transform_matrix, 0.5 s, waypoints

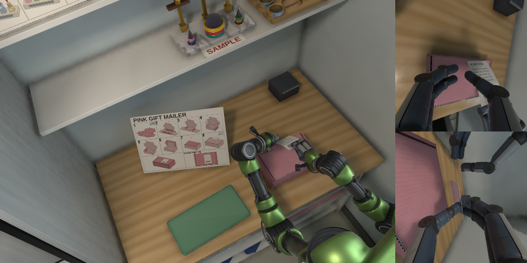R 556 -33 170, 94 2 -34, 34 -2 94, 0, tips 0 -6 144, 12 7 146, -12 7 146. L 619 52 162, 25 -42 -87, -2 -90 43, 12, tips 0 15 145, 12 -14 147, -12 -13 146. Base. Camera 14 487 1411, 55 -13 -83, -42 -90 -14
right matrix: -0.015 0.344 0.939 0.556 0.999 -0.023 0.024 -0.033 0.030 0.939 -0.344 0.170; gripper: 0.000; thumb: 0.000 -0.006 0.144; index: 0.012 0.007 0.146; middle: -0.012 0.007 0.146
left matrix: 0.968 -0.018 0.249 0.619 0.091 -0.903 -0.420 0.052 0.232 0.429 -0.873 0.162; gripper: 0.012; thumb: 0.000 0.015 0.145; index: 0.012 -0.014 0.147; middle: -0.012 -0.013 0.146
base: 0.000 0.000 0.000

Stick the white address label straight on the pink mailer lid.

right matrix: 0.021 0.398 0.917 0.556 1.000 -0.011 -0.019 -0.032 0.003 0.917 -0.399 0.151; thumb: 0.000 0.003 0.140; index: 0.012 -0.003 0.142; middle: -0.012 -0.002 0.142
left matrix: 0.978 -0.018 0.210 0.619 0.078 -0.893 -0.443 0.037 0.195 0.449 -0.872 0.156; thumb: 0.000 0.015 0.146; index: 0.012 -0.014 0.146; middle: -0.012 -0.014 0.146
